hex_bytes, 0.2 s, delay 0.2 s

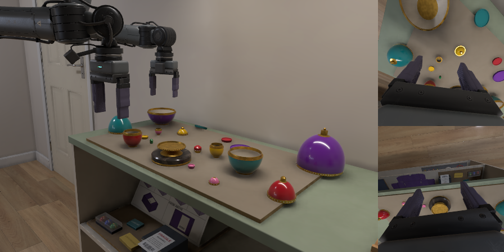R -191 156 719, 0 100 0, -76 0 65, 86. L -92 170 1125, 0 100 0, 94 0 -35, 82. Base. Camera 335, 1 26 97, 100 -2 0

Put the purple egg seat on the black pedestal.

80080080080080080015D80080080080080080020B99D693978
